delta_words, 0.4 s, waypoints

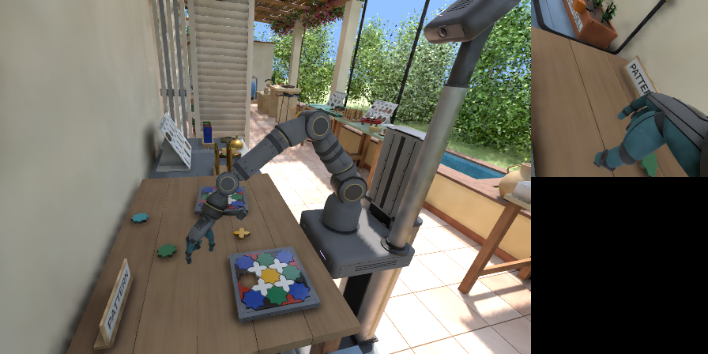R -152 506 523, 1 100 0, -70 0 -72, 39, tips 13 4 105, 13 75 106, 6 37 62. Base. Camera 561, 3 43 90, 100 -7 0

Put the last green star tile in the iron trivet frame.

R left 121 down 9 away 55 cw 20 open 1t500500500i500500500m500500500
